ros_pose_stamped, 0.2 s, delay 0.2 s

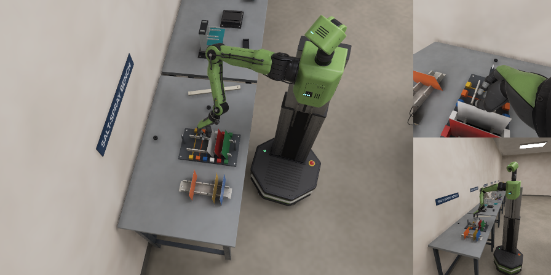R 284 -490 149, 40 19 -89, 12 -98 -16, 14, tips 15 32 125, 21 61 126, 4 61 125, -12 62 122. Base. Camera 1069 -81 1881, -40 -21 -89, -32 95 -8
pose: {position: {x: 0.2838, y: -0.4901, z: 0.1486}, orientation: {x: -0.972, y: -0.042, z: -0.212, w: 0.090}}
gripper: {position: 0.0139}
thumb: {thumb_x: 0.0153, thumb_y: 0.0324, thumb_z: 0.1247}
index: {index_x: 0.0210, index_y: 0.0614, index_z: 0.1256}
middle: {middle_x: 0.0037, middle_y: 0.0613, middle_z: 0.1250}
ring: {ring_x: -0.0122, ring_y: 0.0617, ring_z: 0.1219}
base: {forward: 0.0000, left: 0.0000, turn_left: 0.000}

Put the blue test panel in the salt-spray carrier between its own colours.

pose: {position: {x: 0.2795, y: -0.5101, z: 0.1612}, orientation: {x: -0.969, y: 0.074, z: -0.237, w: 0.009}}
gripper: {position: 0.0140}
thumb: {thumb_x: 0.0153, thumb_y: 0.0322, thumb_z: 0.1248}
index: {index_x: 0.0210, index_y: 0.0609, index_z: 0.1256}
middle: {middle_x: 0.0037, middle_y: 0.0612, middle_z: 0.1258}
ring: {ring_x: -0.0122, ring_y: 0.0613, ring_z: 0.1218}
